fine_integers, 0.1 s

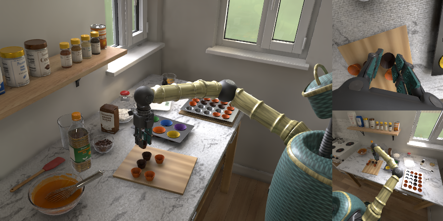R 763 167 100, 1 1 -100, -29 -96 -1, 34. Base. Camera 18 1096 913, 49 -73 -48, -82 -57 4
76294,16703,9988,-31003,4537,-111,3445,0,0,0

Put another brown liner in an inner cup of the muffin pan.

75178,10093,9865,-31065,4418,36,2450,-6,0,0
